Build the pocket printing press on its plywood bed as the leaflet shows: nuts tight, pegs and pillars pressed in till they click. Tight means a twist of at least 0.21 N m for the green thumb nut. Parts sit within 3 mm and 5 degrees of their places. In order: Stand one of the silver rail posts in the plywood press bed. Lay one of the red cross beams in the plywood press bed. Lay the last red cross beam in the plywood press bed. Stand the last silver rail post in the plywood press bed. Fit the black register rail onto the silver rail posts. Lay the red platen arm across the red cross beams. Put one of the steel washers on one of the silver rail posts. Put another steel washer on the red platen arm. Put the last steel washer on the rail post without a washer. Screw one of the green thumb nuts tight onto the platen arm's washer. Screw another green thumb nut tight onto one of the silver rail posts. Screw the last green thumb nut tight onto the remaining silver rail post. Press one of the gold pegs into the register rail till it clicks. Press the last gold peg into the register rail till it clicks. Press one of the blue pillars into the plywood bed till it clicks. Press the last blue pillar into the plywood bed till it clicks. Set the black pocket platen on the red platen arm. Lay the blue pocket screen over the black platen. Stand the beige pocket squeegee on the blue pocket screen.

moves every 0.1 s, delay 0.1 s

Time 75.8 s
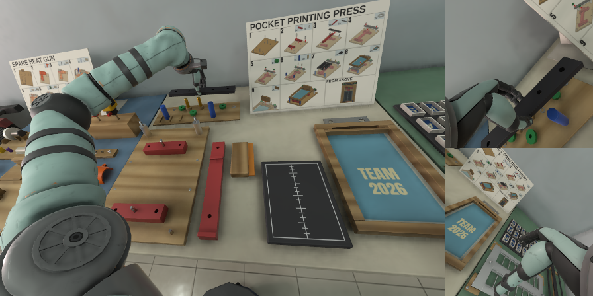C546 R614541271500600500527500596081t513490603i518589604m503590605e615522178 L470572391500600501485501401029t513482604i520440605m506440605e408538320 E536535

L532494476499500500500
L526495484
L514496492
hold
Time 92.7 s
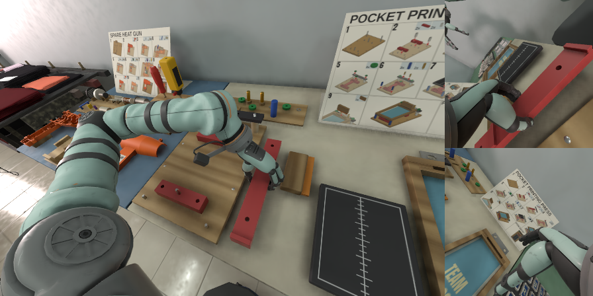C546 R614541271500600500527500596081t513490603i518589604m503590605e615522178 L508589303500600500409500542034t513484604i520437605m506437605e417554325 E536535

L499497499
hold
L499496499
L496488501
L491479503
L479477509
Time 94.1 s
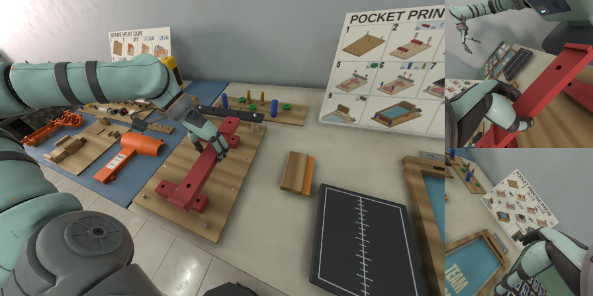C546 R614541271500600500527500596081t513490603i518589604m503590605e615522179 L479575317501600501410501543034t513484604i520437605m506437606e394516298 E536535

L477505509e492509495
L485508505e497505499
L494505502
L499502499
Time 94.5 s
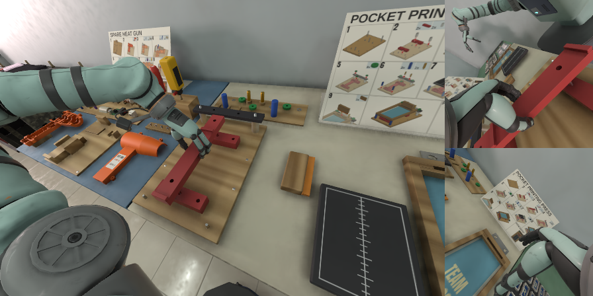C546 R614541271500600500527500596081t513490603i518589604m503590605e615522178 L469577322502600501410501543034t513484604i520437605m506437606e390518293 E536535

hold
hold
hold
hold
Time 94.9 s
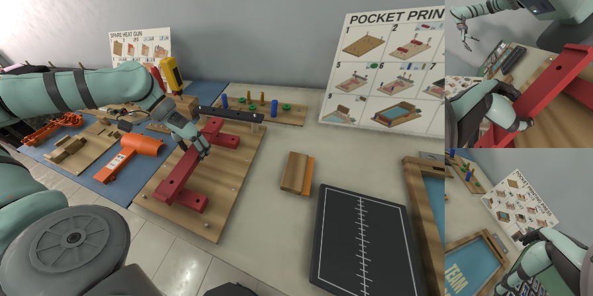C546 R614542271500600500527500596081t513490603i518589604m503590605e615522179 L469578322501600501410500543034t513484604i520437605m506437606e390518294 E536535

hold
hold
hold
hold
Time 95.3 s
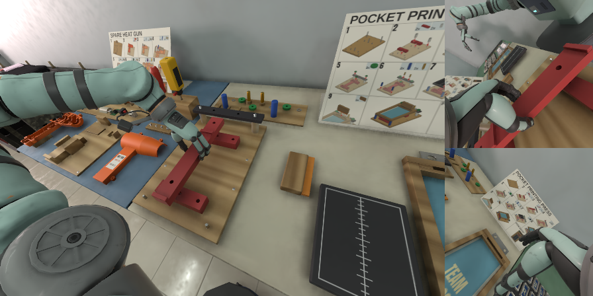C546 R614541271500600500527500596081t513490603i518589604m503590605e615522179 L469578322501600501410500543034t513484604i520437605m506437606e390518294 E536535

hold
hold
L500497498
hold
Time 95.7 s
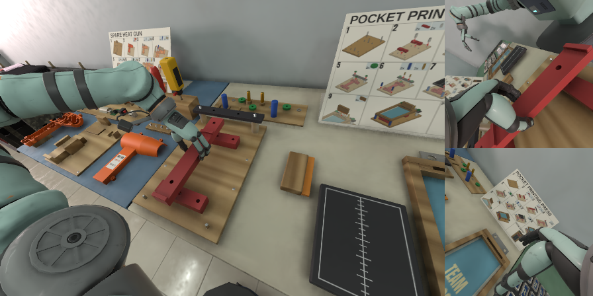C546 R614541271500600500527500596081t513490603i518589604m503590605e615522179 L469578322501600501410500543034t513484604i520437605m506437606e390518294 E536535

hold
L499499499
L499500499
L500500499
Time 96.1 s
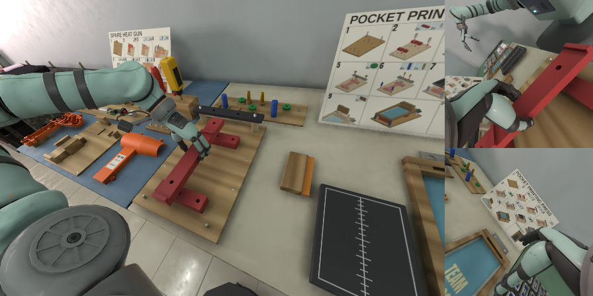C546 R614541271500600500527500596081t513490603i518589604m503590605e615522179 L469578322501600501410500543034t513484604i520437605m506437606e390518294 E536535

L500500499
L499500498
L499500498
L500500499
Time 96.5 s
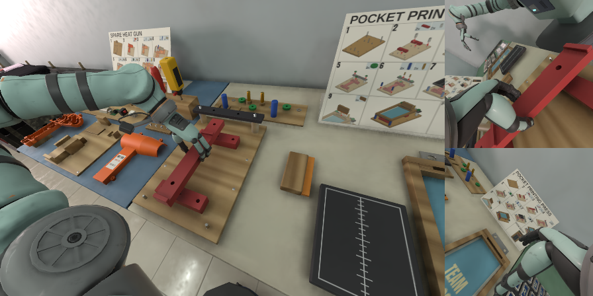C546 R614541271500600500527500596081t513490603i518589604m503590605e615522179 L469580322501600501410500543034t513484604i520437605m506437606e390518294 E536535

L500500499
L500500499
hold
hold
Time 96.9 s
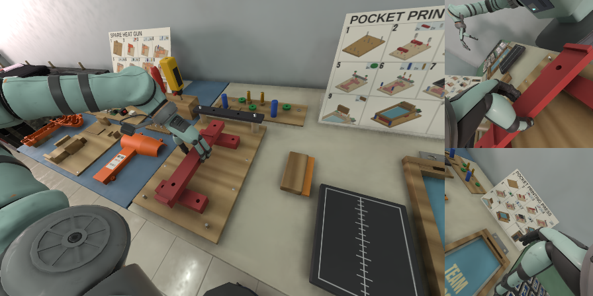C546 R614541271500600500527500596081t513490603i518589604m503590605e615522179 L469581322501600501410500543034t513484604i520437605m506437606e390519294 E536535

hold
L499498498
L499499499499500500500
L499499499
L500500499
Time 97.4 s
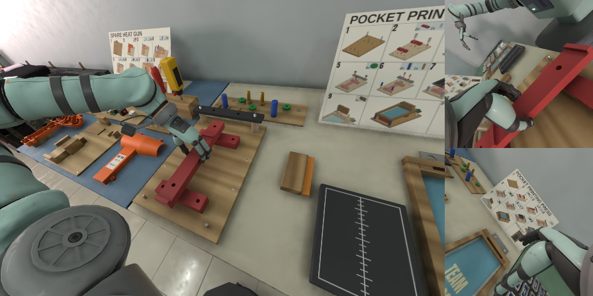C546 R614541271500600500527500596081t513490603i518589604m503590605e615522179 L468582322501600501410501543034t513484604i520437605m506437606e390519295 E536535

L500501498
L500501498
hold
L499498499
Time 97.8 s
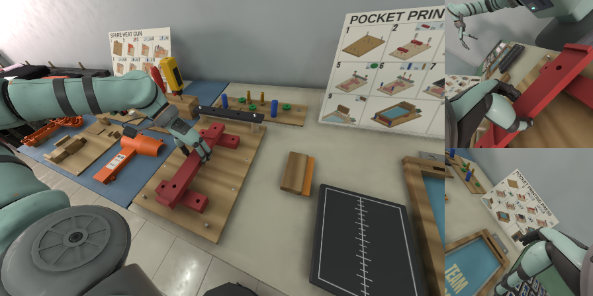C546 R614541271500600500527500596081t513490603i518589604m503590605e615522179 L469583322501600500410501543034t513484604i520437605m506437606e390519295 E536535

L499498499
hold
hold
L500501499501500500500
L501505499
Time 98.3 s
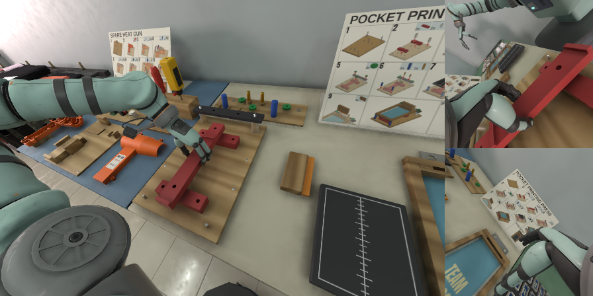C546 R614541271500600500527500596081t513490603i518589604m503590605e615522179 L468583322501600500410501543034t513484604i520437605m506437606e390519295 E536535

L500506499
L500505499
L500502499
hold
